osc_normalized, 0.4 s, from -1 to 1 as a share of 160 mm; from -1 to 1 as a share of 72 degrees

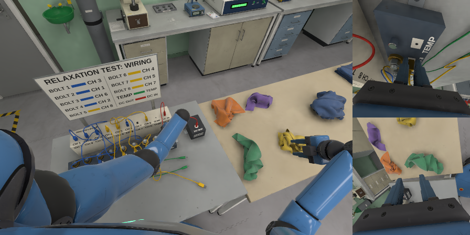R 527 -376 1125, 47 21 -86, -80 -31 -51, 40. L 511 216 914, -31 46 -83, -82 -57 0, 17. Base. Head 15 54. Camera 101 18 1755, 57 15 -81, 25 -97 0

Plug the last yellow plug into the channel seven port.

[0.000, 0.000, 0.000, 0.000, 0.000, 0.000, 0.15, 0.012, -0.015, 0.035, 0.002, 0.004, 0.000, 0.41, 0.000, 0.000, 0.000, 0.000, 0.000]
